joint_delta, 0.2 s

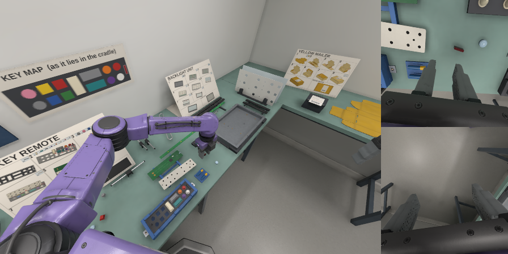R joints 149 73 46 95 -28 -128 62, 461 -451 1164, 0 0 -100, 0 100 0, 94. L joints 86 22 82 83 -63 -96 -36, 529 49 925, -1 0 -100, 80 -60 -1, 32. Torso joints 801. Base. Head 14 46. Camera 129 19 1519, 68 17 -72, 25 -97 0

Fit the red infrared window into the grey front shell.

R500502500502498501500500 L480466514425487497408500 T501 B500500500
